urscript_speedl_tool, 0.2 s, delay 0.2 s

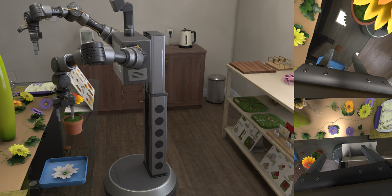R -709 399 1852, 0 100 0, -28 0 96, 110. L -437 660 1400, 0 100 0, 92 0 38, 58. Base. Camera 833, 0 37 93, 100 1 0

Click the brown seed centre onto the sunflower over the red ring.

speedl(in_tool([0.000, 0.000, 0.000, 0.00, 0.00, 0.00]), a=5) # right
rq_move(0) # right
speedl(in_tool([-0.086, -0.026, 0.177, 0.00, 0.00, 0.00]), a=5) # left
rq_move(120) # left
set_base([0.000, 0.000, 0.00])
